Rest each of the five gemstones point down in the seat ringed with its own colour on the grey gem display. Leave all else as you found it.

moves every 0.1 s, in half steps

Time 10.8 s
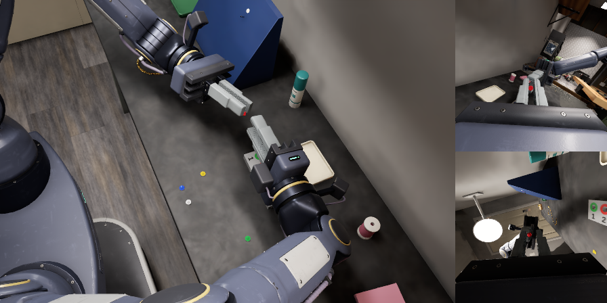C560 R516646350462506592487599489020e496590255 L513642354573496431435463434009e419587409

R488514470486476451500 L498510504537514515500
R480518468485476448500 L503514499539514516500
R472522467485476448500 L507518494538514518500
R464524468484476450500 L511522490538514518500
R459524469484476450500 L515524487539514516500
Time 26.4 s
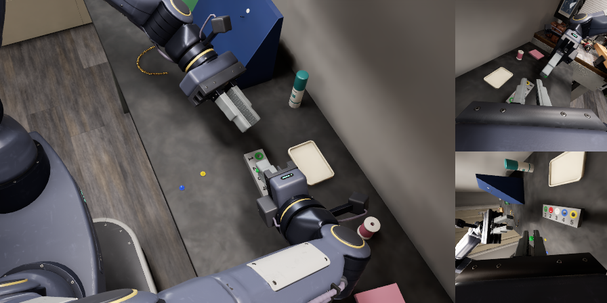C560 R520654334468546583522588459009e484580252 L515648351566533433439472426017e415582404

R498474541528510535500 L484476510469494481500
R495474538528510535500 L488478507467494480500
R494476537527510537500 L492480503467494480500e507546545
R491478533527508537500 L496484498469494481500
R489480528526508534500 L500488496471494482500
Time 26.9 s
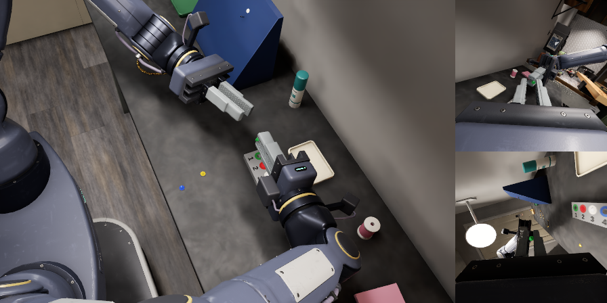C560 R519647345466512593487598482009e493588252 L512643353574500432437462432017e414592416

R491484520521508530500 L502490490475494483500
R491488514517506521500 L504494491482496487500
R492492507511504514500 L503496493488496492500
hold
L499498497498500499500
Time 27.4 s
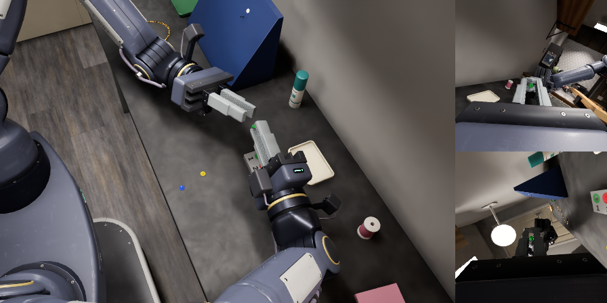C560 R517645348470494595469595496009e497592252 L514642351576483437437458435017e419600420

hold
hold
L503498495
L506500487
L508500484
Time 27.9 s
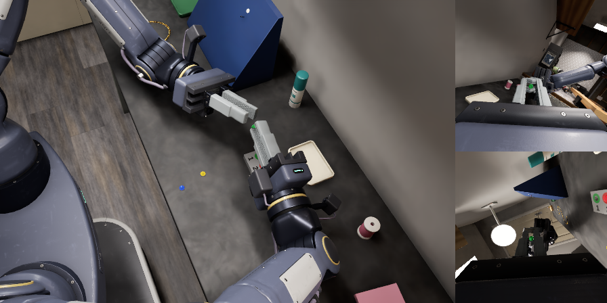C560 R517645348470494595469595496009e497592252 L515642350575483436436458435017e421600420

L508500488
L505500494
L503500495
hold
hold
